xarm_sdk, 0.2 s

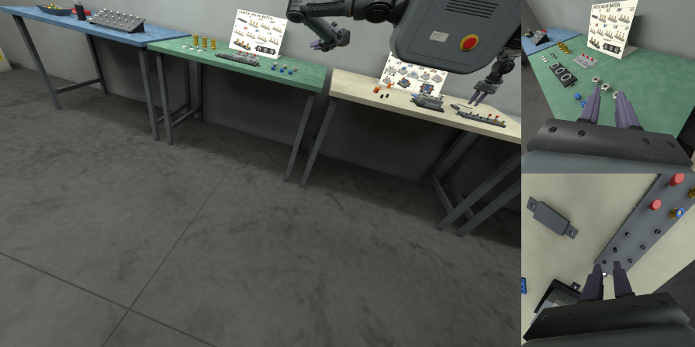R 539 -551 930, 1 0 -100, -67 -74 0, 22. L 496 476 1040, 57 72 -38, 66 -69 -32, 29. Base. Camera -1100 377 1232, 77 13 -63, 29 -94 16
right.set_servo_cartesian([538.6, -551.5, 930.1, -179.8, -0.5, -42.3])
right.set_gripper_position(195)
left.set_servo_cartesian([496.0, 476.2, 1040.1, -140.4, -60.3, 8.0])
left.set_gripper_position(261)
base.move(0.0, 0.0, 0.0)

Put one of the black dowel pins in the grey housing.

right.set_servo_cartesian([538.1, -569.8, 913.3, -180.1, 0.1, -44.6])
left.set_servo_cartesian([496.3, 476.6, 1040.4, -140.3, -60.3, 8.0])
base.move(0.0, -0.1, 0.0)
